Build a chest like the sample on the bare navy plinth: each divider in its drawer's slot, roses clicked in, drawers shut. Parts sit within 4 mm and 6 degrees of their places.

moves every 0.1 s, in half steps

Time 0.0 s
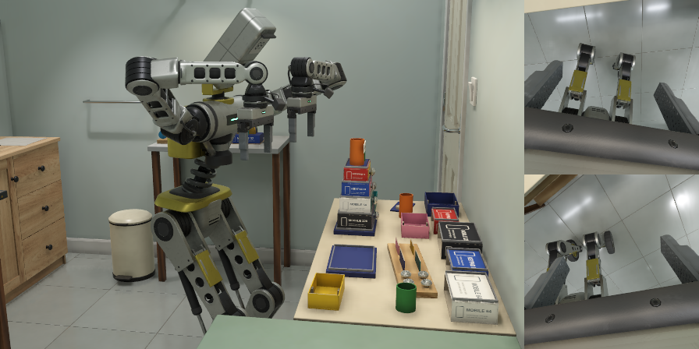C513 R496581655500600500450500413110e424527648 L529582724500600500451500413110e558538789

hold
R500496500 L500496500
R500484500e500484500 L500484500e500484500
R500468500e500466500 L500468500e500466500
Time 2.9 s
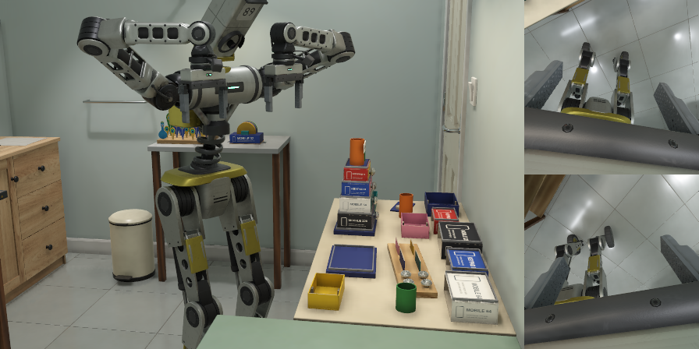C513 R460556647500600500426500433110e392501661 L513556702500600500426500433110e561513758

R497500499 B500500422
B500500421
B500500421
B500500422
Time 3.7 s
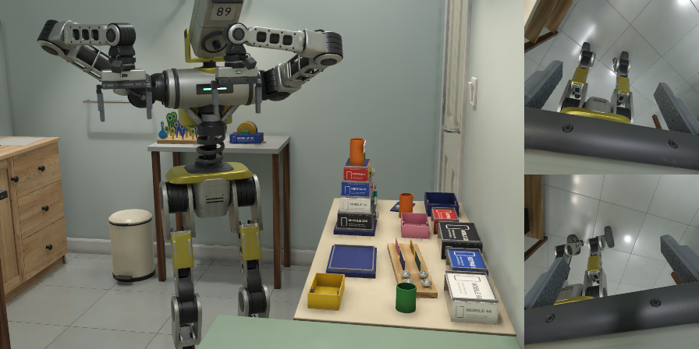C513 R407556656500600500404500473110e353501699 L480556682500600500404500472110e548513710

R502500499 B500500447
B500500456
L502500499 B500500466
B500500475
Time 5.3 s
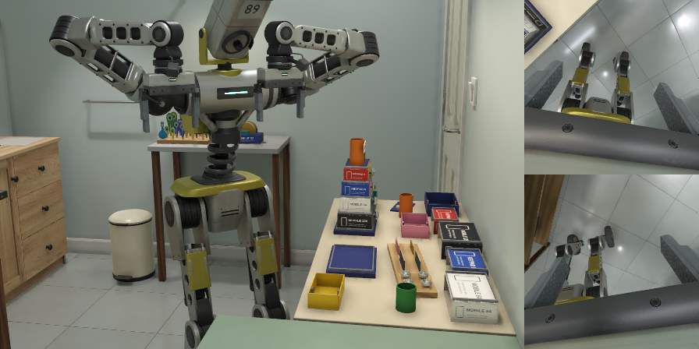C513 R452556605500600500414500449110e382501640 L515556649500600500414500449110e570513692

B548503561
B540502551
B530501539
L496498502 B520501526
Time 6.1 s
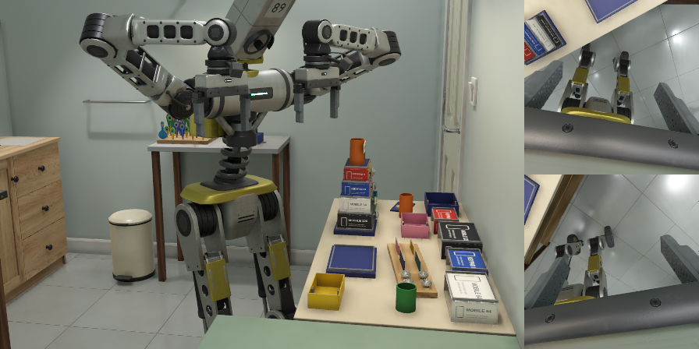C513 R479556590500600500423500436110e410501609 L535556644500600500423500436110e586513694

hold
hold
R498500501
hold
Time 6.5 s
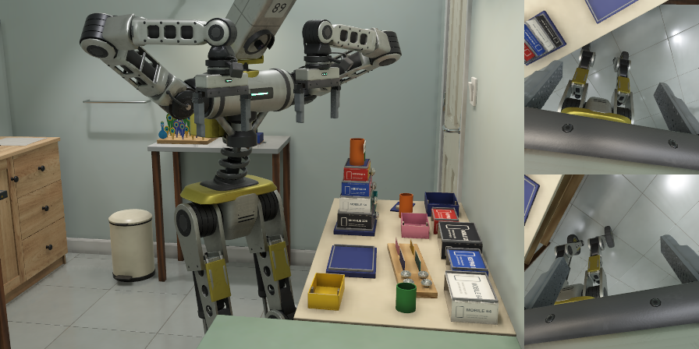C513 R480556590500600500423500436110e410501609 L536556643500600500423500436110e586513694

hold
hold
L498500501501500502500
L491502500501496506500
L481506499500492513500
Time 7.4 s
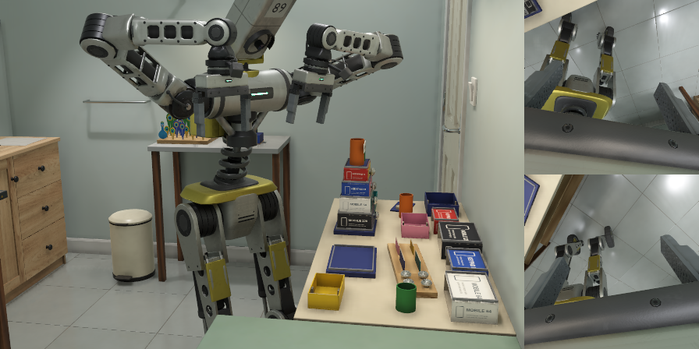C513 R480556590500600500423500436110e410501609 L526558644477597503435486425110e587515695

L433494497515464551500e514526504
L428482492521458557500e514526506
L428470484525450561500e515528508
L432458474533444566500e516530510
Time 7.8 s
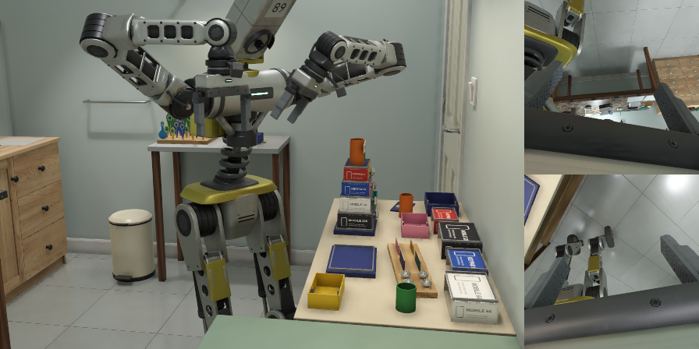C513 R480556590500600500423500436110e410501609 L513555642443582503464478409110e590521696

L443446464542440571500e516534510
L460436449548436574500e515534510
L479434434556432577500e516538514
L506436420564430579500e517542516
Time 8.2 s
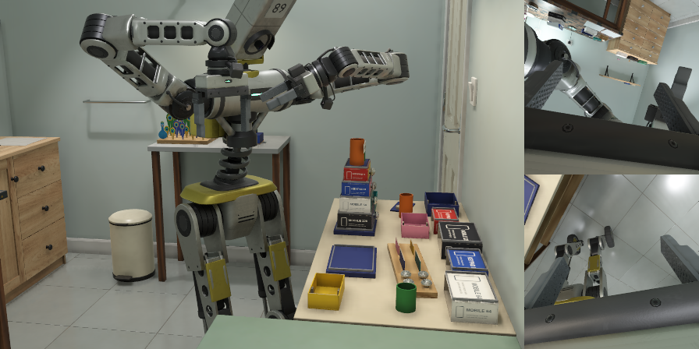C513 R480556590500600500423500436110e410501609 L502541631408537485522514403110e593528698

L533446408570430583500e516540517
L560464399576430584500e514538518
L585488395580430584500
L606518397583430585500
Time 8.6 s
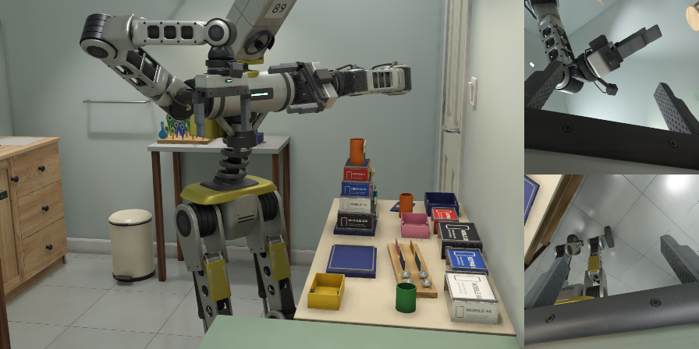C513 R480556590500600500423500436110e410501609 L514534609416500445533579449110e596536701

L621550407583432585500
L629580423584432582500
L630608446583434581500
L623630472578434576500
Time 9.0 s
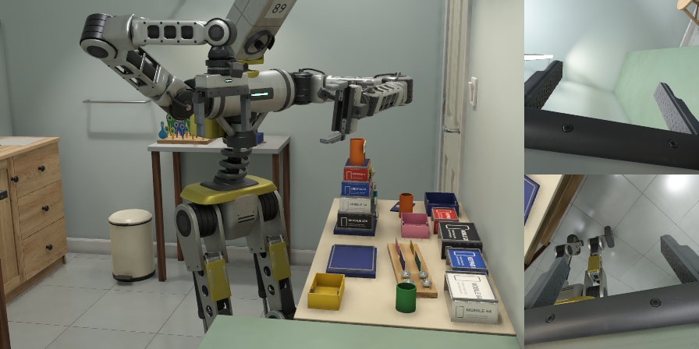C513 R480556590500600500423500436110e410501609 L541550593454506411482597516110e599544706

L611644496576436571500
L596652520575438565500
L579650540570442560500
L561642556566446553500
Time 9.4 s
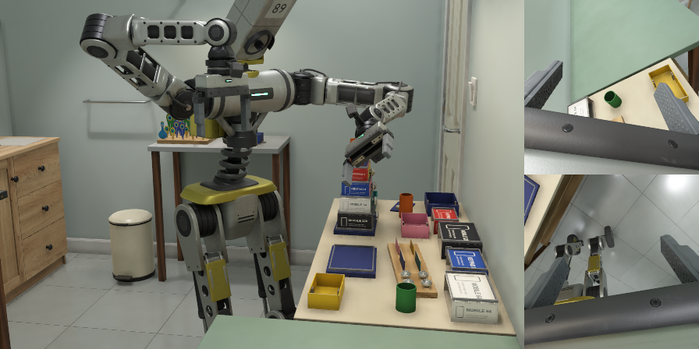C513 R480556590500600500423500436110e410501609 L562583596485543411427556539110e600551710

L546630566560450545500
L533612571554454537500
L520596573548460531500
L513578568543468525500
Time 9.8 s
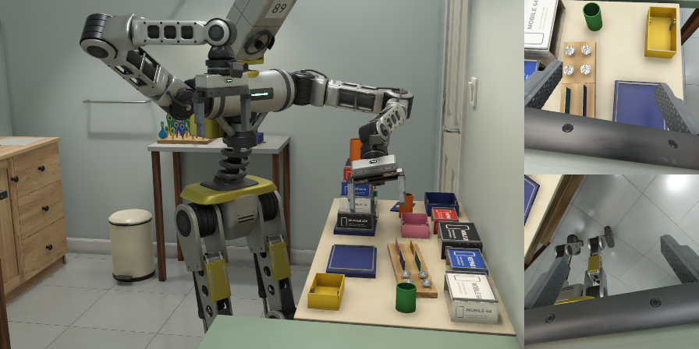C513 R480556590500600500423500436110e410501609 L570608611496574432404516524110e600555714

L507560557535474520500
L504544546528480515500
L502530533518486509500
L500516518509492504500
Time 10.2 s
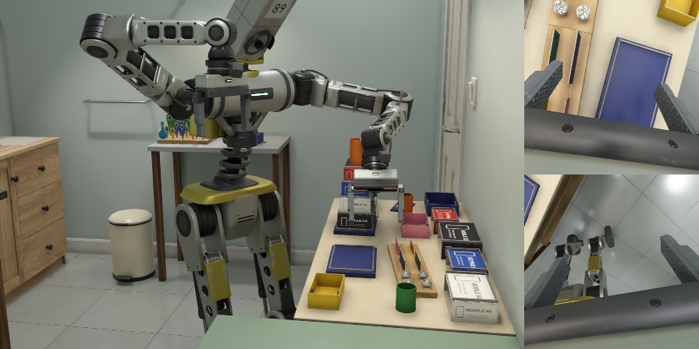C513 R480556590500600500423500436110e410501609 L571618622496586449400501509110e600557715

hold
hold
hold
hold
L519508490500502500460
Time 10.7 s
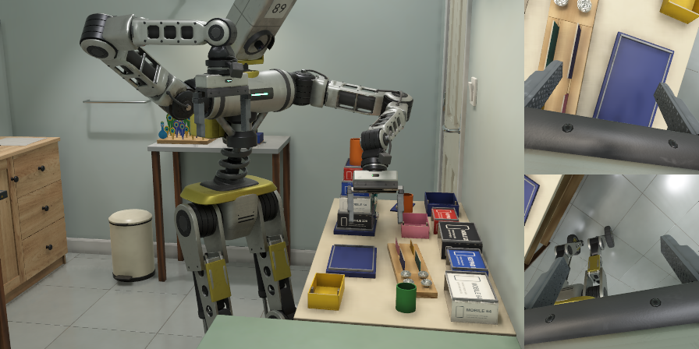C513 R480556590500600500423500436110e410501609 L571619622496586450400500508110e600557715

L542518480500502500460
L558524472500500500460
L563524469500500500460
L550524474500500500460
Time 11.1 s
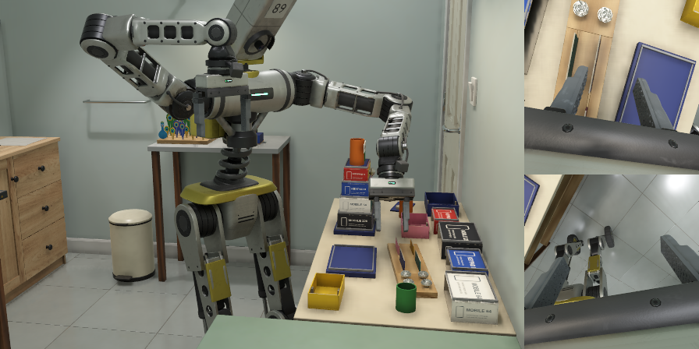C513 R480556590500600500423500436110e410501609 L582624617495587450400500509041e599559713

L530522484500500500479
L514514493
hold
hold
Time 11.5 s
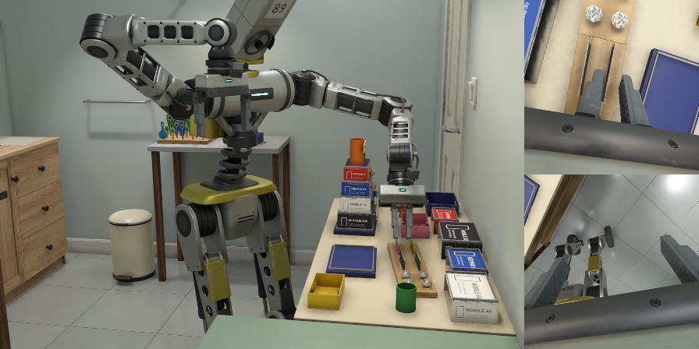C513 R480556590500600500423500436110e410501609 L586627615495587450400500509020e598560711

hold
L500516496
L500532491
L499542489
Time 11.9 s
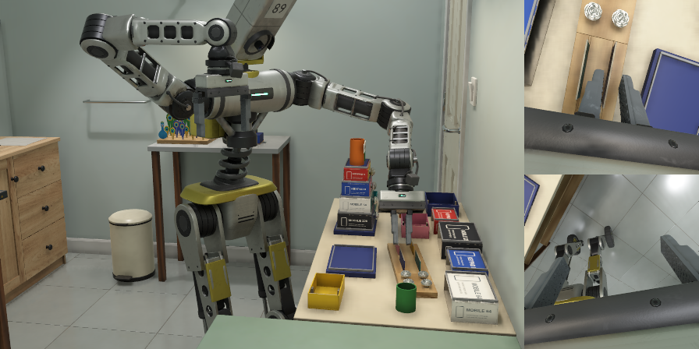C513 R480556590500600500423500436110e410501609 L586631613495587450400500509020e597562710

L500542491
L500540496
L501532497
L500518500
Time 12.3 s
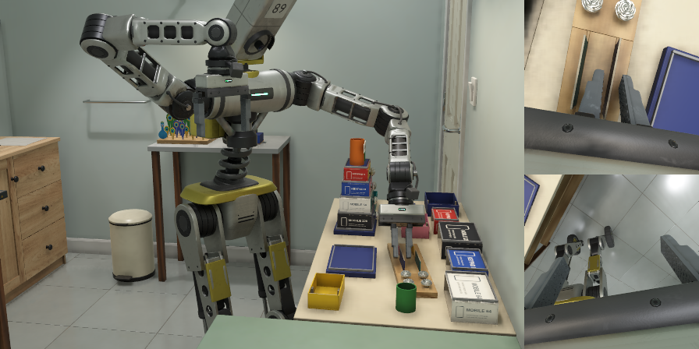C513 R480556590500600500423500436110e410501609 L586639612495587450400500509020e595567707

hold
hold
hold
L500500500502500499480
hold
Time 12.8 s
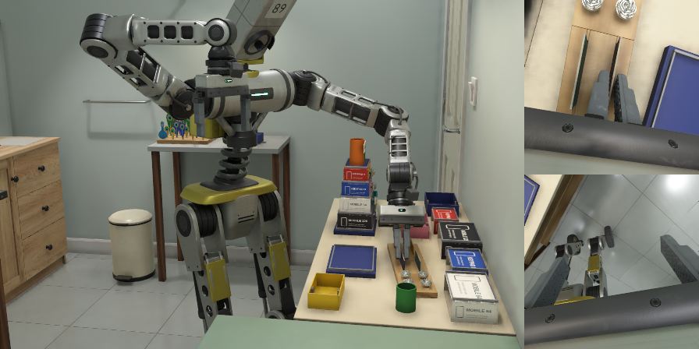C513 R480556590500600500423500436110e410501609 L586639613496587451400500509001e595567707

hold
hold
L500490500
L500474500
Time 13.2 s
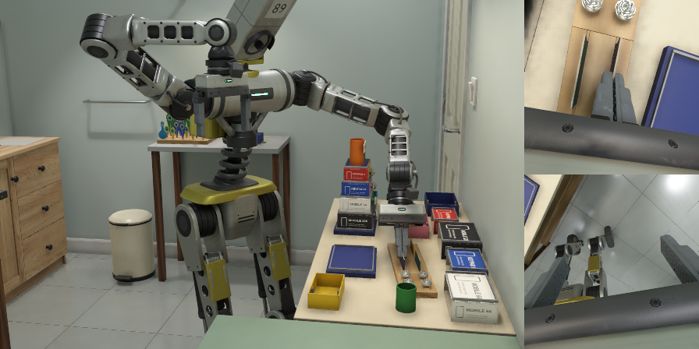C513 R480556590500600500423500436110e410501609 L586638613496587451400500509001e595566707

L504456503498496501500
L511444508498490501500
L523440522500484500500e518464531
L540438542500478500500e523460549
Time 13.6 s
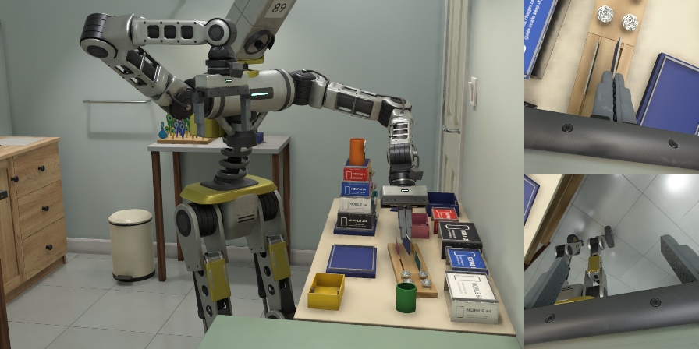C513 R480555590500600500423500436110e410501609 L590625616500587450400500500001e598561711

L551444563498476501500
L556456577498474501500
L557468583497472499500
L554478587497470499500
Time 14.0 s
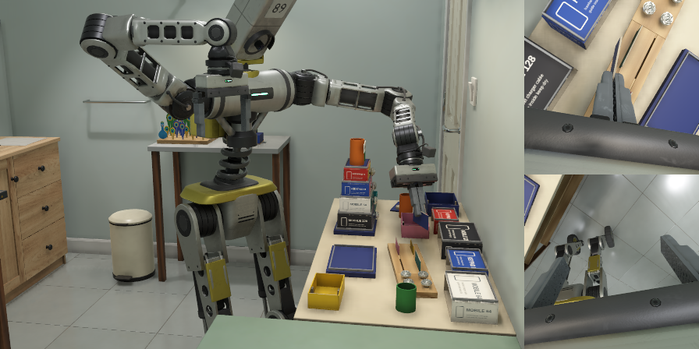C513 R480556590500600500423500436110e410501609 L602616633511585449402500479001e602555729

L552484590500470500500
L550488591500470500500
L547490595497468499500e489480583
L546494596497468499500
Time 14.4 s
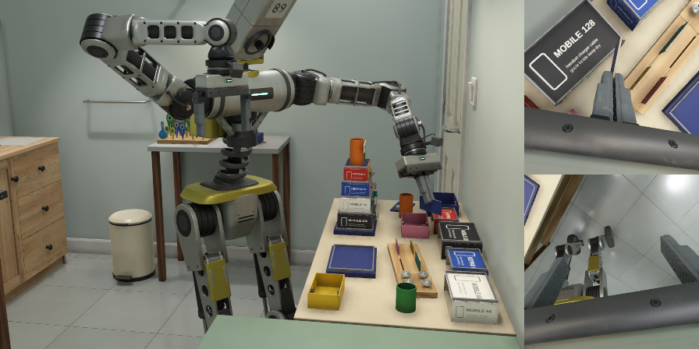C513 R480556590500600500423500436110e410501609 L613614653523585452410500456001e601552748

L546496596499468498500
L542500598499466498500
L540500599499466498500
L541502600499468498500
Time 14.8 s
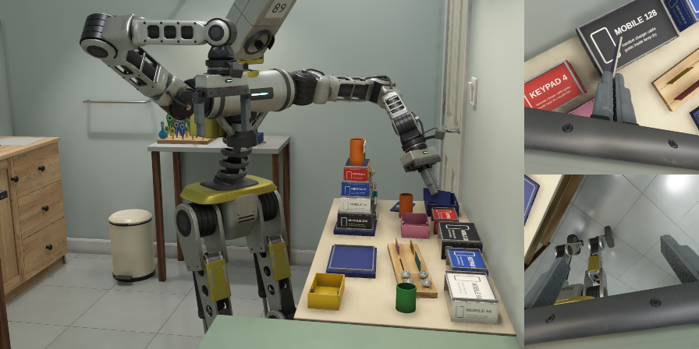C513 R480556590500600500423500436110e410501609 L622613675535584459424500435001e596548765

L539502599499468498500
L537504600499468498500
L537506600499468498500
L535508601499468498500
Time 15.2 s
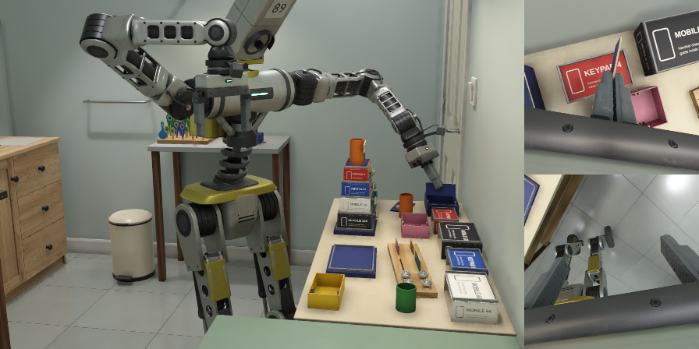C513 R480556590500600500423500436110e410501609 L631614697546583468442500419001e588544778

L533508602499468498500
L533510602499470498500
L533514602499470498500e463486537
L532516603499470498500
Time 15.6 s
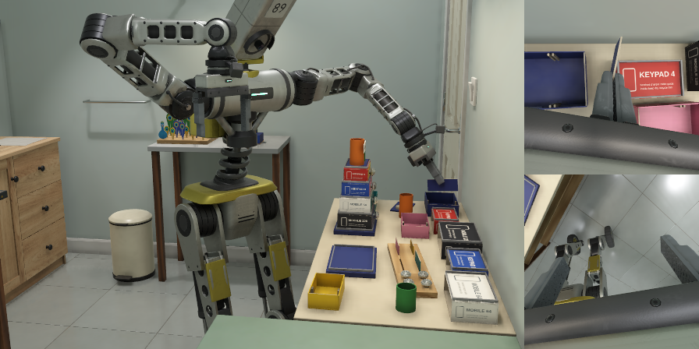C513 R480556590500600500423500436110e410501609 L638617720553582478462500407001e579539787

L529520598501472497500
L529528593501476497500
L523534574499480498500
L513536547500484500500
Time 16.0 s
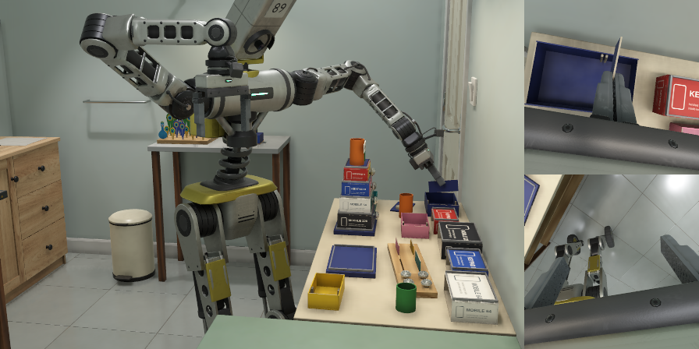C513 R480556590500600500423500436110e410501609 L643623738557581488479500402001e575537791

L507530521500490500500
hold
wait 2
L500500500
L500502500
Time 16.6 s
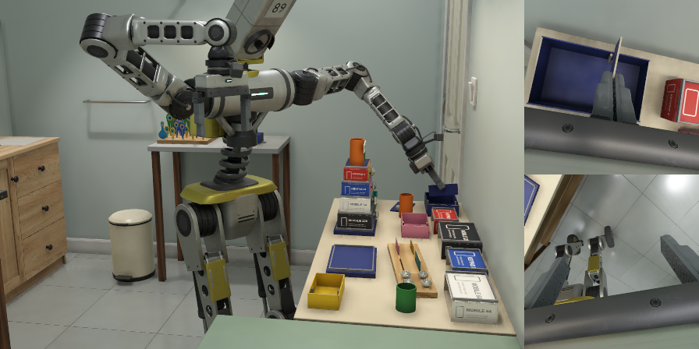C513 R480556590500600500423500436110e410501609 L644626739558581489482500402001e576538790

L497504499
L497506499
L497506499501500502500
L497506499
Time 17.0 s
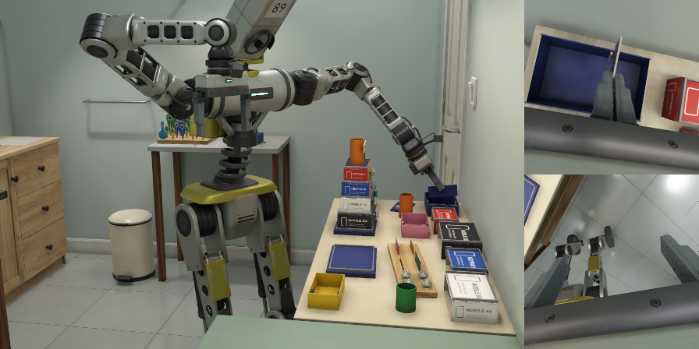C513 R480556590500600500423500436110e410501609 L643627739557581490482500402001e577538790

L497508499
L498512501498500501500
L500512500
L500508500
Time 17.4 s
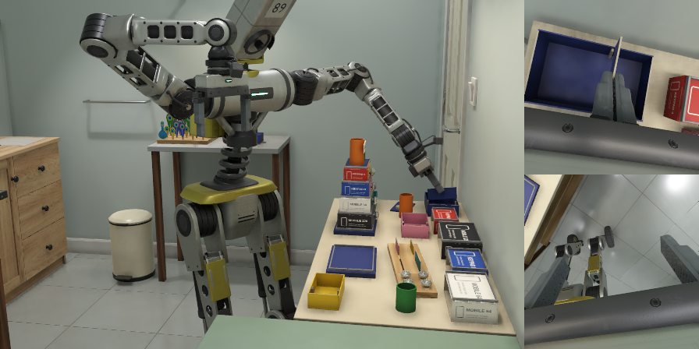C513 R480556590500600500423500436110e410501609 L643629739557582489482500402001e577539789

L497506499
hold
L497502499
L498502501
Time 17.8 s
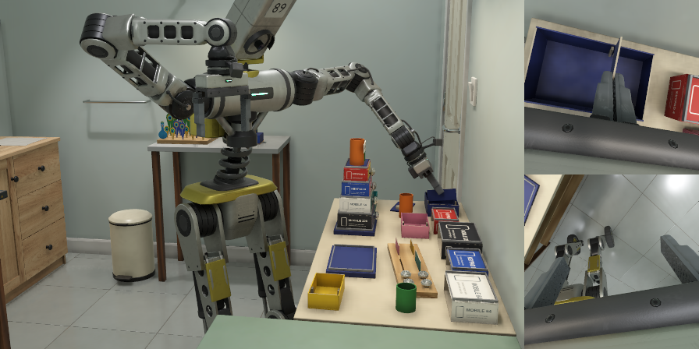C513 R480556590500600500423500436110e410501609 L643630739557582489482500402001e578539789

L500502500502500504500
L502504499501500506500
L502504499501500506500
L502504499501500506500
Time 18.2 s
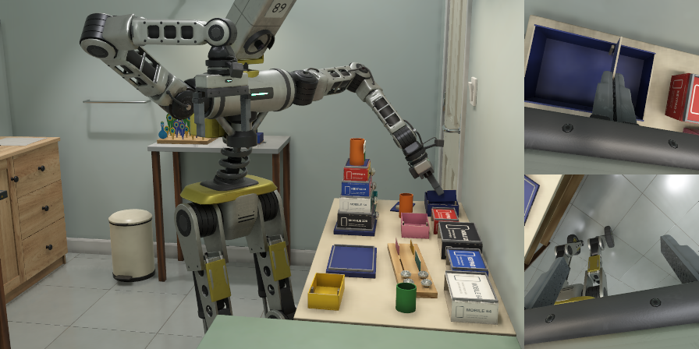C513 R480556590500600500423500436110e410501609 L643631739554583490482500402001e578539788

L502504499502500508500
L502506499502500508500
L503510501501500506500
L503512501500500504500
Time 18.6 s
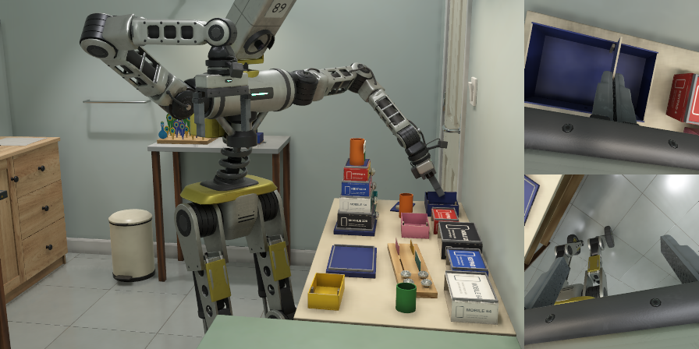C513 R480556590500600500423500436110e410501609 L643632739549586491482500402001e580540787

L500510500
L500510500501500502500
L500510500
L500510500
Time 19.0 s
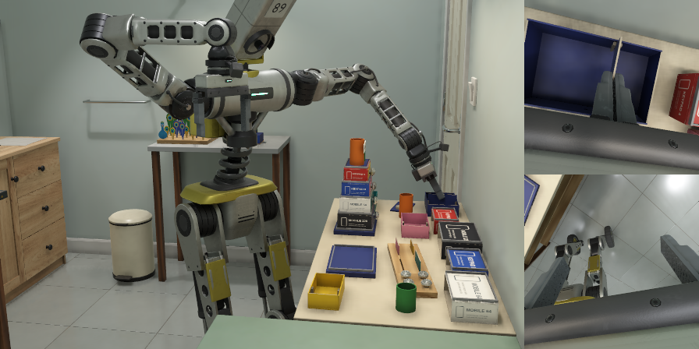C513 R480556590500600500423500436110e410501609 L644635739548587491482500402001e581540786

L501510502
L500510500
L500510500
L500510500
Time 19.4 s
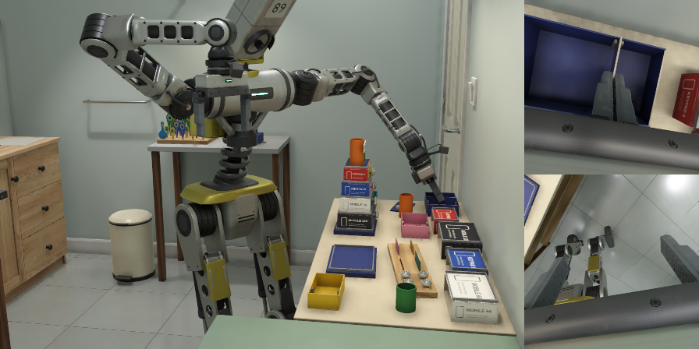C513 R480556590500600500423500436110e410501609 L643637739548587491482500402001e582541785

L500510500
L500510500
L500510500
L500508500
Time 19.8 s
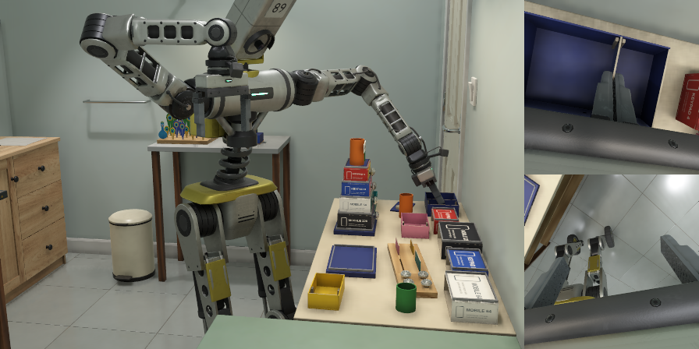C513 R480556590500600500423500436110e410501609 L644639739548587491482500402001e583542784

L500504500
hold
hold
L500502500500500500515
hold
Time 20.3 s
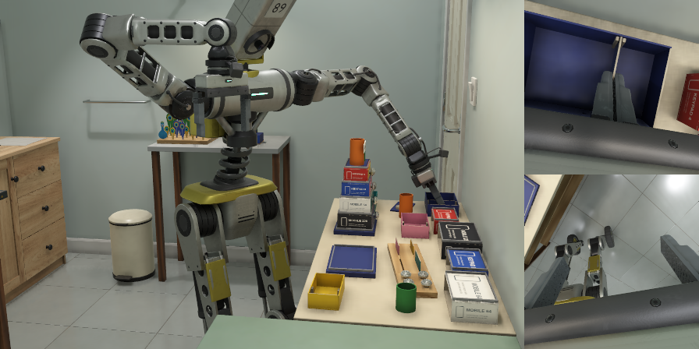C513 R480556590500600500423500436110e410501609 L644640739548587491482500402012e583542783

hold
hold
L500490500
L500470500
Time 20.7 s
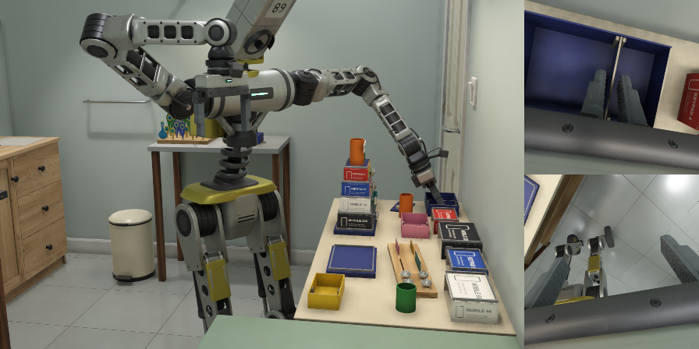C513 R480556590500600500423500436110e410501609 L644639739548587491481500402016e583542784

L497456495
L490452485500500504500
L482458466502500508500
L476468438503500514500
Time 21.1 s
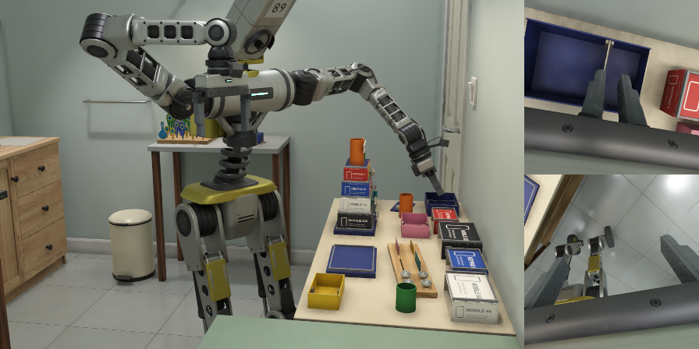C513 R480556590500600500423500436110e410501609 L641629735546589492482500402016e580539787

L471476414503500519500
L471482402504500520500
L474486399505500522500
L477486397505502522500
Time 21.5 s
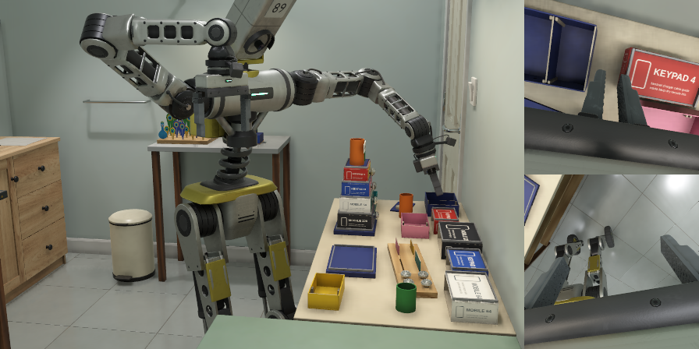C513 R480556590500600500423500436110e410501609 L636625718534594494482500402016e588544777

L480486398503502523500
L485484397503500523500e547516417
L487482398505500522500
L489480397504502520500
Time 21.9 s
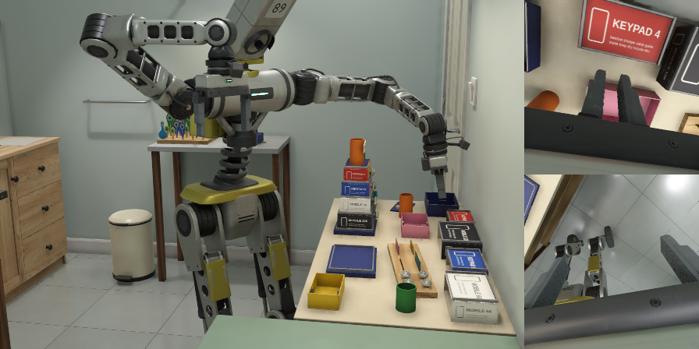C513 R480556590500600500423500436110e410501609 L632621693515599497481500402016e598548759

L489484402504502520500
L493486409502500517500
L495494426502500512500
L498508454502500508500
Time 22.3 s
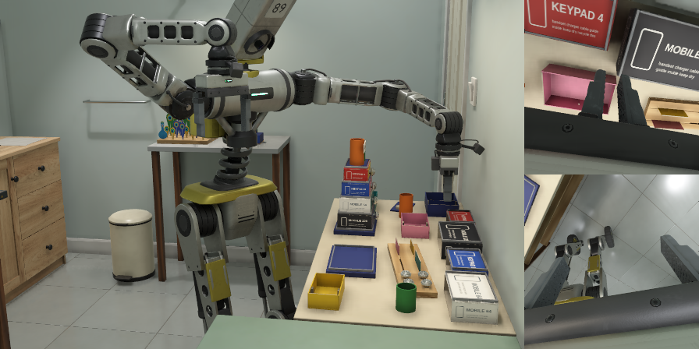C513 R480556590500600500423500436110e410501609 L629619673501600500480500402016e603551739

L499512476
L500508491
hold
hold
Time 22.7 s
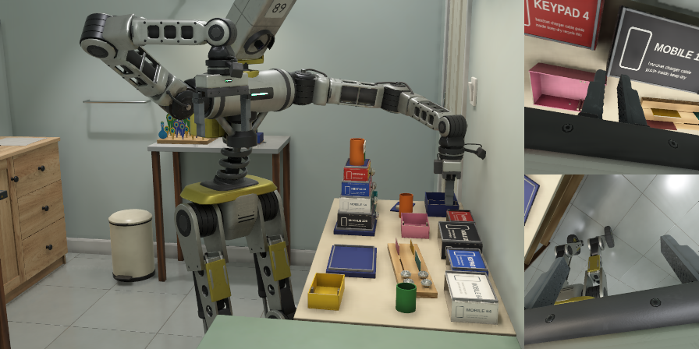C513 R480556590500600500423500436110e410501609 L629620670500600500480500402016e603552735

L511516499
L524534499
L530548498
L532552497
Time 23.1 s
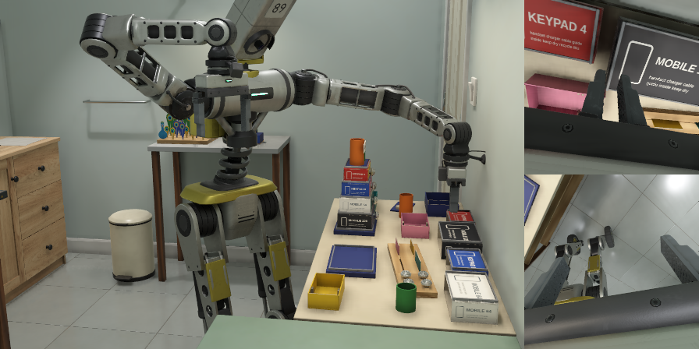C513 R480556590500600500423500436110e410501609 L633625670500600500480500402016e602555732

L523546497500498500500
L511536499
L503520501
hold
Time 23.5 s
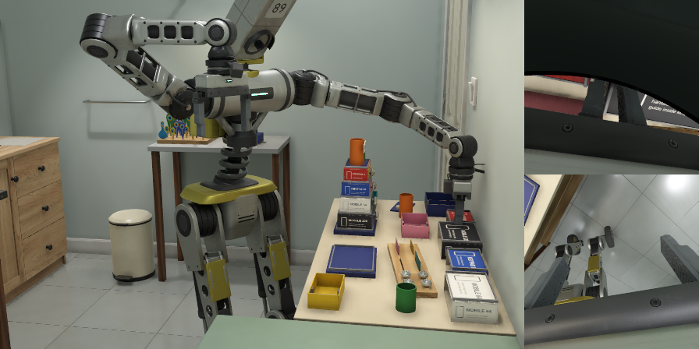C513 R480556590500600500423500436110e410501609 L637634669500600500481500402016e602559728

hold
L500500500500500500484
hold
hold
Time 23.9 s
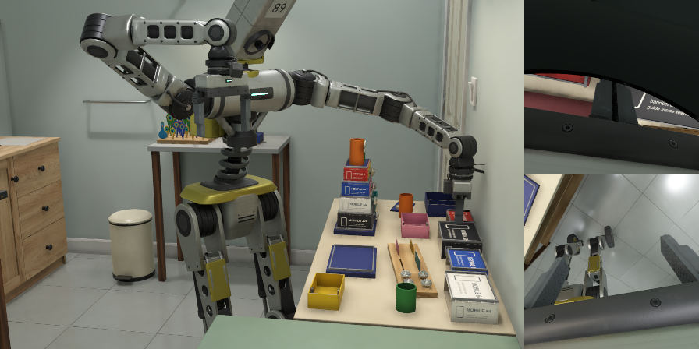C513 R480556590500600500423500436110e410501609 L637634669500600500481500402003e602559728

hold
L500498500
L498480501
L495458503
L480438508e507466530
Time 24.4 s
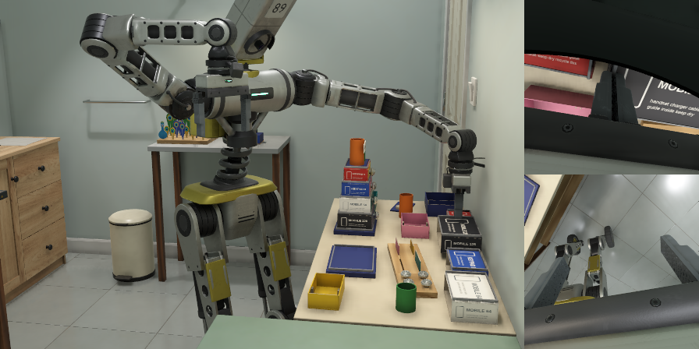C513 R480556590500600500423500436110e410501609 L636629670500600500481500402003e602557730

L460426514
L440426515
L427432511
L418440502
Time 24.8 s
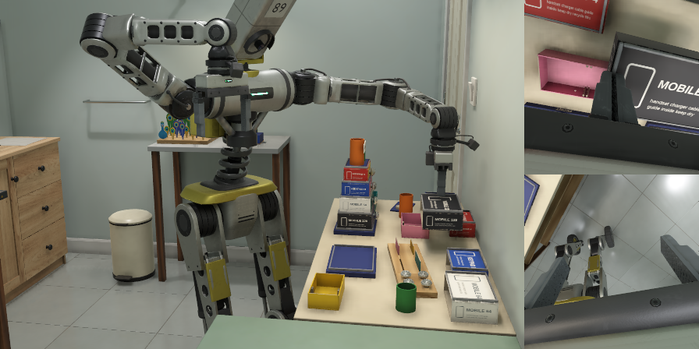C513 R480556590500600500423500436110e410501609 L622613672501600500481500402003e603550740

L412446492
L409454478
L410462466e504488473
L412470453e505486454
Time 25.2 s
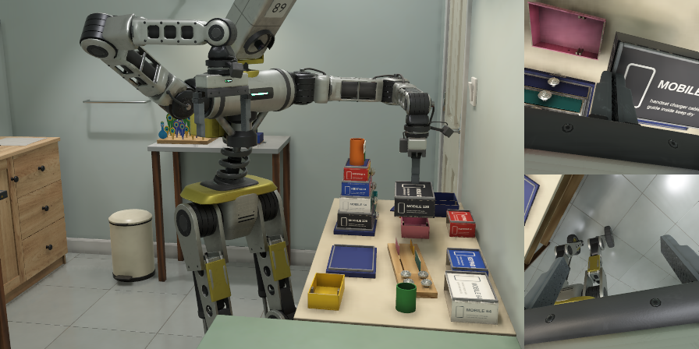C513 R480556590500600500423500436110e410501609 L603604667500600501481501402003e603547740

L417476444
L423484434501498502500
L426488428
L431494424
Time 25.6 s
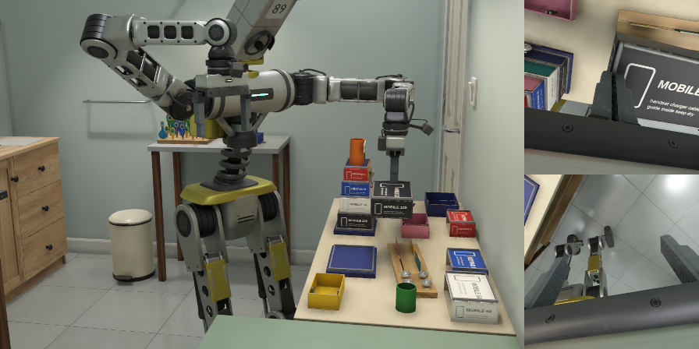C513 R480556590500600500423500436110e410501609 L586600653500600501482501402003e603546724

L435500419
L438506417
L440510416
L443514417497500499500e465502417
